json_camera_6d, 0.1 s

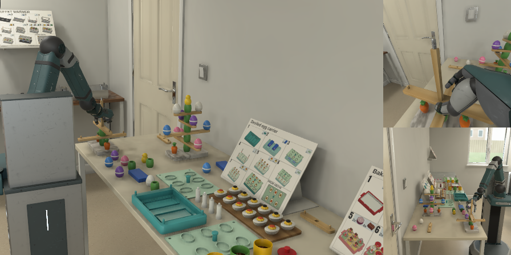R -462 -29 2234, -33 54 77, 88 -11 45, 27, tips 15 17 124, 15 76 125, 7 43 74. Base. Camera 745, 3 -96 -27
{"arm": {"position": [-0.462, -0.029, 2.234], "rotation": [-0.330, -0.834, 0.443, 0.884, -0.108, 0.454], "gripper": 0.027, "thumb": [0.015, 0.017, 0.124], "index": [0.015, 0.076, 0.125], "middle": [0.007, 0.043, 0.074]}, "base": [0.000, 0.000, 0.000]}

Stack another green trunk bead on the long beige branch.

{"arm": {"position": [-0.461, -0.032, 2.232], "rotation": [-0.330, -0.834, 0.442, 0.883, -0.107, 0.457], "gripper": 0.027, "thumb": [0.015, 0.017, 0.124], "index": [0.015, 0.076, 0.125], "middle": [0.007, 0.043, 0.074]}, "base": [0.000, 0.000, 0.000]}
